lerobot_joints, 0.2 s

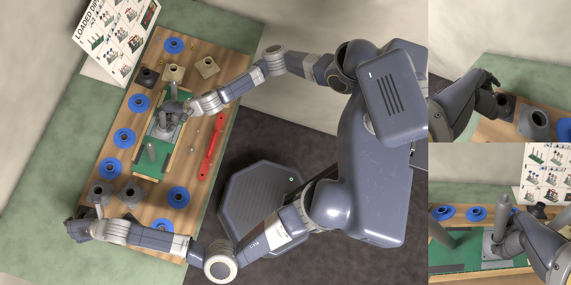R joints 24 47 -80 82 12 -58 94, 588 1 73, 17 46 -87, 93 -36 -1, 19, tips 15 22 124, 15 68 126, 7 45 62, -10 43 56, -22 42 51. L joints 43 62 -64 42 51 -38 46, 725 397 95, 32 -39 -86, -76 -65 0, 35, tips 15 -13 124, 15 -81 126, 6 -44 74, -10 -40 66, -21 -39 60. Torso joints 674. Base. Camera 378 457 1343, 1 -34 -94, -95 -30 10
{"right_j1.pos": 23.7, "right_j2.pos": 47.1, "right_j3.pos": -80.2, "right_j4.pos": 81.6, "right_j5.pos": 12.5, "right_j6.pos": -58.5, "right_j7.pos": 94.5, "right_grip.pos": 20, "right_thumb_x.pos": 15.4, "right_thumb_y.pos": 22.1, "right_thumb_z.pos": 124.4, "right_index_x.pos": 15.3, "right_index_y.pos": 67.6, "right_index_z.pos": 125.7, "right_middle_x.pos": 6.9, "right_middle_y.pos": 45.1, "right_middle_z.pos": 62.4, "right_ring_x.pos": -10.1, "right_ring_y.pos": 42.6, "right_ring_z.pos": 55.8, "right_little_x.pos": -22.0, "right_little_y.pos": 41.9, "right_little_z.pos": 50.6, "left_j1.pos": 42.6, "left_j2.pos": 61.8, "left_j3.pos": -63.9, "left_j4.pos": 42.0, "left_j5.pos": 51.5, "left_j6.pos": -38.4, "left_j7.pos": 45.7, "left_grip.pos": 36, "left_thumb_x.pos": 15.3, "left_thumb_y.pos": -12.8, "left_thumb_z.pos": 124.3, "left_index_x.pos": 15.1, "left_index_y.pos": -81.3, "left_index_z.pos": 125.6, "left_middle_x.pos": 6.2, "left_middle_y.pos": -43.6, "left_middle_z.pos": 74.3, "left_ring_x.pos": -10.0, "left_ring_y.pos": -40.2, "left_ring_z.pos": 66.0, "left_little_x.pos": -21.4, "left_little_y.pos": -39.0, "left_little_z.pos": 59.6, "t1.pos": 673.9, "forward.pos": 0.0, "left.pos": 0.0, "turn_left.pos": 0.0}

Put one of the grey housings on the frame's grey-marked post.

{"right_j1.pos": 23.7, "right_j2.pos": 47.1, "right_j3.pos": -80.2, "right_j4.pos": 81.6, "right_j5.pos": 12.5, "right_j6.pos": -58.5, "right_j7.pos": 94.5, "right_grip.pos": 4, "right_thumb_x.pos": 17.3, "right_thumb_y.pos": 36.4, "right_thumb_z.pos": 121.4, "right_index_x.pos": 17.1, "right_index_y.pos": 53.4, "right_index_z.pos": 122.1, "right_middle_x.pos": 6.9, "right_middle_y.pos": 44.6, "right_middle_z.pos": 63.1, "right_ring_x.pos": -10.3, "right_ring_y.pos": 42.8, "right_ring_z.pos": 55.5, "right_little_x.pos": -21.6, "right_little_y.pos": 41.9, "right_little_z.pos": 50.6, "left_j1.pos": 42.4, "left_j2.pos": 61.4, "left_j3.pos": -63.8, "left_j4.pos": 41.3, "left_j5.pos": 51.7, "left_j6.pos": -37.7, "left_j7.pos": 45.1, "left_grip.pos": 35, "left_thumb_x.pos": 15.3, "left_thumb_y.pos": -15.7, "left_thumb_z.pos": 124.3, "left_index_x.pos": 15.1, "left_index_y.pos": -78.9, "left_index_z.pos": 125.6, "left_middle_x.pos": 6.2, "left_middle_y.pos": -43.6, "left_middle_z.pos": 74.4, "left_ring_x.pos": -10.1, "left_ring_y.pos": -40.2, "left_ring_z.pos": 65.3, "left_little_x.pos": -21.5, "left_little_y.pos": -39.0, "left_little_z.pos": 59.4, "t1.pos": 673.9, "forward.pos": 0.0, "left.pos": 0.1, "turn_left.pos": 0.0}
